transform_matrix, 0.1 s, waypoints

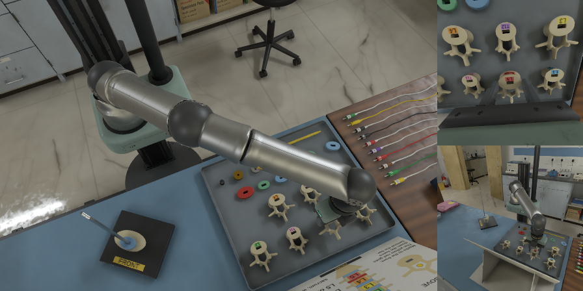R 601 423 56, 0 0 -100, -1 100 0, 51. Base. Camera 732 114 904, -47 12 -87, 37 92 -7
matrix: -1.000 -0.009 0.000 0.601 -0.009 1.000 -0.003 0.423 0.000 -0.003 -1.000 0.056; gripper: 0.051
base: 0.000 0.000 0.000

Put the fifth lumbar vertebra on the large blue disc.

matrix: -1.000 -0.012 -0.002 0.594 -0.012 1.000 -0.010 0.404 0.002 -0.010 -1.000 0.106; gripper: 0.041
base: 0.000 -0.001 0.000
